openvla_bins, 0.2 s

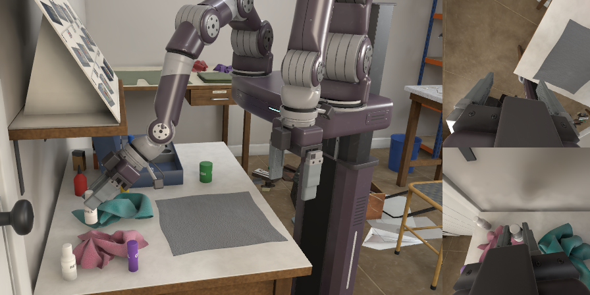R -299 119 983, -71 70 -8, -42 -33 85, 27. L 138 69 847, -3 94 35, -49 -32 81, 94. Base. Camera 574, 3 -94 -35

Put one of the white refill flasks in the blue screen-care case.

144 112 139 128 129 128 62 128 128 128 128 128 128 255 128 128 128
